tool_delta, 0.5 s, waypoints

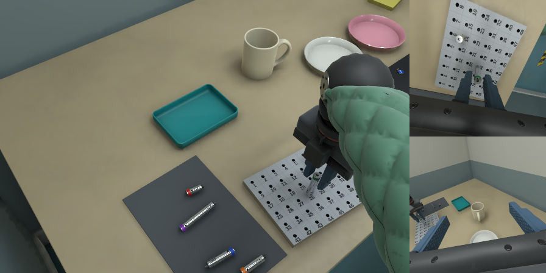R 432 298 764, -95 29 -9, -12 -9 99, 110. L 200 551 360, 0 100 0, 62 0 -79, 22. Camera 627, 1 78 63, 100 -1 0

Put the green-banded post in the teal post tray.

R500500500500500500500 L500500500500500629500
